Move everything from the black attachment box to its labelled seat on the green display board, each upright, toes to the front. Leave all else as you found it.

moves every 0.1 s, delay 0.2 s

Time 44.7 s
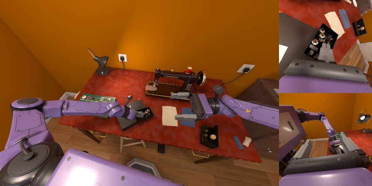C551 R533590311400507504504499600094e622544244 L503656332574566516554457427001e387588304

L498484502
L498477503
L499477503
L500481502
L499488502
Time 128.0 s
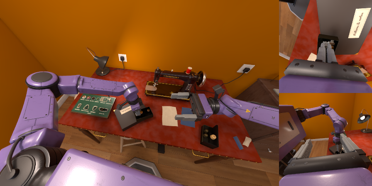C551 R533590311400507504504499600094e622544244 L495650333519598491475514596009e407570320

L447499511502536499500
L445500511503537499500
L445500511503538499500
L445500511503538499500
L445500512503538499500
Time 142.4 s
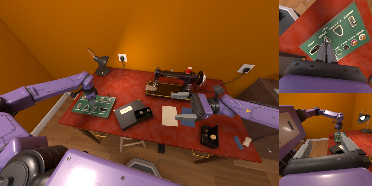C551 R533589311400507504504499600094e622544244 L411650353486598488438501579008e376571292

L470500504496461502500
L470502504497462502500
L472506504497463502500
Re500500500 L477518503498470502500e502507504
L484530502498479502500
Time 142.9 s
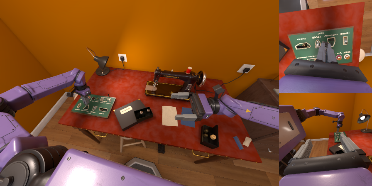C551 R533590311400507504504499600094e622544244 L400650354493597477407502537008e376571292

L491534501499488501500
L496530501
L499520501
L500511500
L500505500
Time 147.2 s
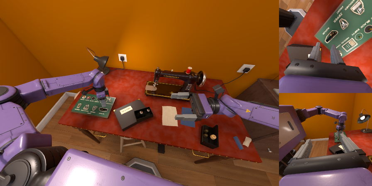C551 R533589311400507504504499600094e622544244 L439648349496598483472516595036e384568303

L553500492501539492500
L553500492502539492500
L553500492502539491500
L553499492502539491500
L553499492502538491500
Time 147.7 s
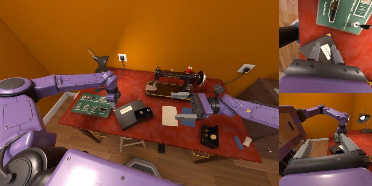C551 R533589311400507504504499600094e622543244 L460648346498599486525514596036e393567311

L553500492501538492500
L554500492501538492500
L554500492501539492500
L553500492502539491500
L553501492502539491500
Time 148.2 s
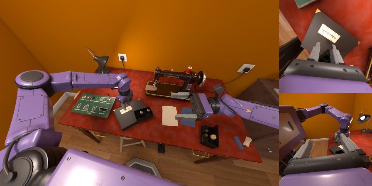C551 R533589311400507504504499600094e622543244 L482648343502599487574507567036e406566320

L553502492502538491500
L545506492502532493500
L532511493501523495500
L518513495
L508511498
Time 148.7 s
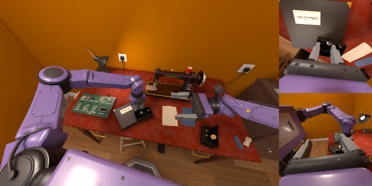C551 R533589311400507504504499600094e622543244 L499650340506599487596498529036e419568325

hold
hold
hold
L500501500
hold
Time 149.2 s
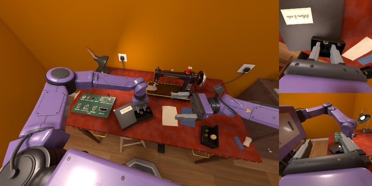C551 R533589311400507504504499600094e622543244 L501652340506599487596497527036e421569326

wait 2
L500500500500500499492
L500502499
L500504499
L500506499
L500507499
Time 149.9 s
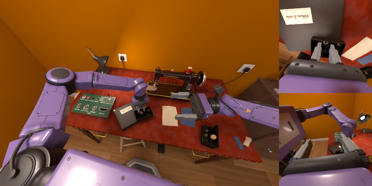C551 R533589311400507504504499600094e622543244 L501652340507599487596497527028e421570326

L500508499
L500508499
L500508499
L500508499
L500508499
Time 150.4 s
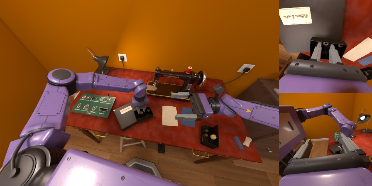C551 R533589311400507504504499600094e622543244 L501656340507599487596497527028e421571326

L500508499
L501508499
L501508499
L501508499
L500507499
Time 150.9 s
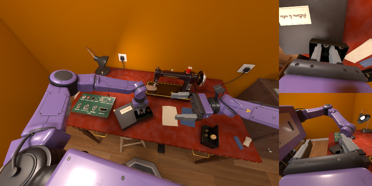C551 R533589311400507504504499600094e622543244 L501658339507599487596497527028e422573326

L500505499
hold
hold
hold
L500500500500500500484
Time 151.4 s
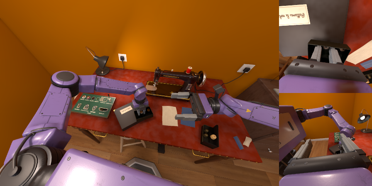C551 R533589311400507504504499600094e622543244 L501661339507599487596497527028e422574326

hold
hold
hold
L500499500
L500496500500500500504
L499491501
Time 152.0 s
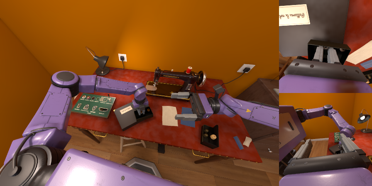C551 R533589311400507504504499600094e622543244 L501661339507599487596497527019e422574326

L499483502
L498477503
L498477503
L499481502
L499488501
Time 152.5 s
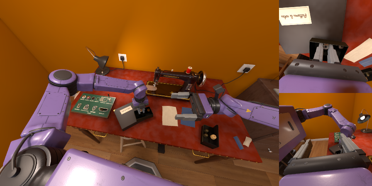C551 R533589311400507504504499600094e622543244 L501655340507599487596496527019e421570326

L500493501
hold
hold
L500499500
hold
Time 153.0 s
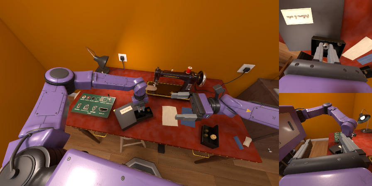C551 R533589311400507504504499600094e622543244 L501651340507599487596497527019e421569326

hold
L495483502500502500500
L487468505501506500500
L467465512502513500500
L447474519503521500500
L431487524503527500500
L422495528503531500500
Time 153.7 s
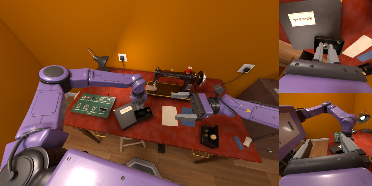C551 R533589311400507504504499600094e622543244 L495644342506599488598496520019e413564323

L419499530503532501500
L418500530503532501500
L418500530504532501500
L418500530504533500500
L417501531504533500500
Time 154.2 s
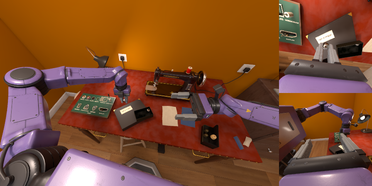C551 R533589311400507504504499600094e622543244 L463641354502600491597496475019e396561313

L417501531504533500500
L417501531504533501500
L418501530504532501500
L421505529504531501500
L427511527504529500500
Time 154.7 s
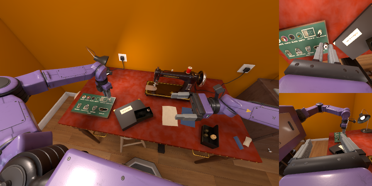C551 R533589311400507504504499600094e622543244 L435641365500600495580497440019e385563303

L443524521503523500500
L460536515502516501500
L478543508
L490545504
L497538501
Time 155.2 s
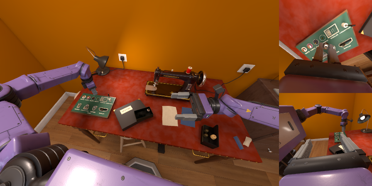C551 R534589311400507504504499600094e622543244 L412649374500600499557499418019e383566301

L499530500
L500519500
L500511500
hold
L500502500
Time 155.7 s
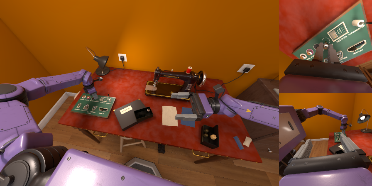C551 R533589311400507504504499600094e622543244 L410662374499600500555500416019e385569304

hold
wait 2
L500501500
L500503500
L500505500
L500506500
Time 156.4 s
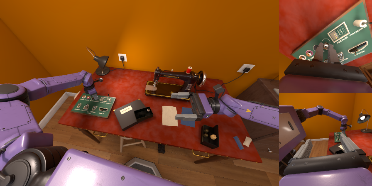C551 R533589311400507504504499600094e622543244 L410662374499600500555500417019e385569304

L500507500
L500507500
L500507500
L500507500
L500506500
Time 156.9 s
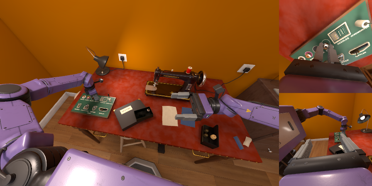C551 R533589311400507504504499600094e622543244 L410665374499600500555500417019e386570305

L500505500
L500503500e499504500
hold
L500501500
hold
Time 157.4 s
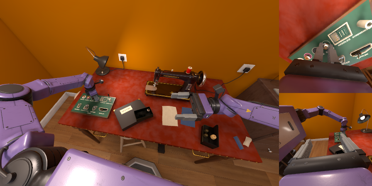C551 R533589311400507504504499600094e622543244 L410667374499600500555500417019e386571305

hold
hold
L500500500500500500510
L500500500500500500507
hold
hold
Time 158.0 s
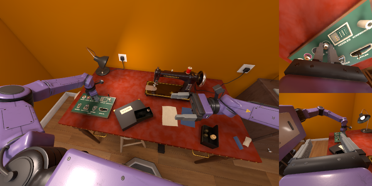C551 R533589311400507504504499600094e622544244 L410667374499600500555500417028e386572305

L500494500
L500484500
L500473500
L500467499
L501464499500501500500
